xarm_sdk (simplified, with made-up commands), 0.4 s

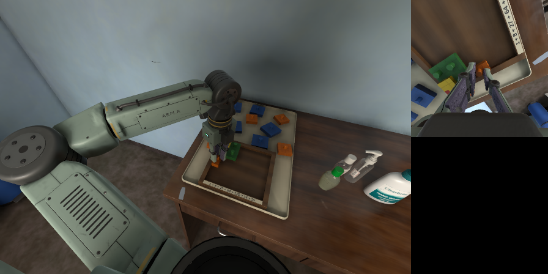R 581 110 52, 0 -1 -100, -83 55 0, 17. Base. Camera 231 27 517, 65 23 -73, 34 -94 0
arm.set_servo_cartesian([580.8, 110.4, 52.3, -179.9, -0.3, -123.6])
arm.set_gripper_position(117)
base.move(0.0, 0.0, 0.0)

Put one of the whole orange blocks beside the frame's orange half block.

arm.set_servo_cartesian([587.3, 101.4, 75.6, -180.1, -0.2, -123.6])
arm.set_gripper_position(114)
base.move(0.0, -0.1, 0.0)
